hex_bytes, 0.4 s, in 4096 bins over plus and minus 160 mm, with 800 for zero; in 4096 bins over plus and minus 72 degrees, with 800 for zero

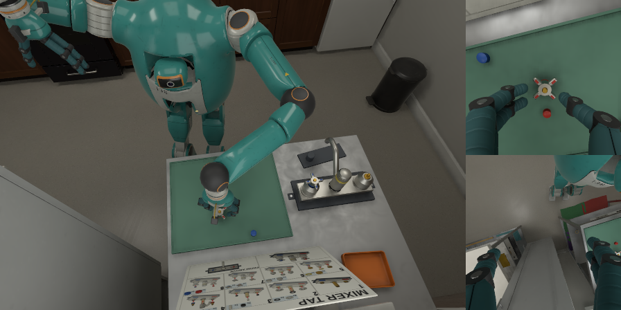R -484 488 572, 0 100 0, 99 0 -13, 126, tips 0 -75 146, 12 74 147, -12 74 147. L -51 811 274, 0 100 0, -99 0 13, 46, tips 0 32 145, 12 -31 146, -12 -31 146. Base. Camera 877, -1 86 50, 100 1 0

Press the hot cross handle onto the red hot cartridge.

8008008008008008000008008008008008008008008008007F67EE8AC8038027E2A22800800800800800800800800800800800800
